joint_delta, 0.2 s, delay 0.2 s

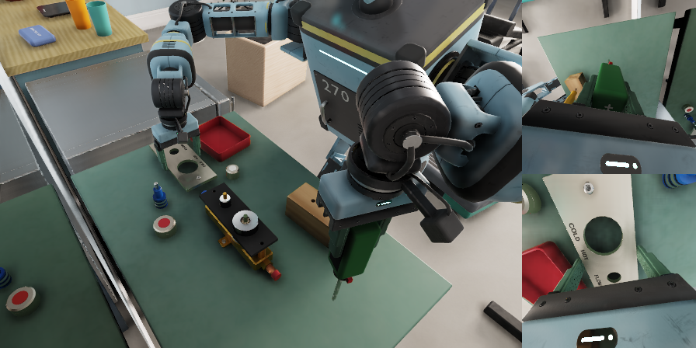R joints 111 48 -99 104 -95 80 -33, 493 -245 880, 0 -1 -100, 100 0 0, 92. L joints 143 53 -100 93 109 -103 109, 499 327 1137, -1 0 -100, 93 -37 -1, 42. Torso joints 431. Base. Camera 767 456 1517, -45 -56 -69, -79 61 2

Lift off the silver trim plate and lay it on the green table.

R475494485487477472499489 L500500500500500500500488
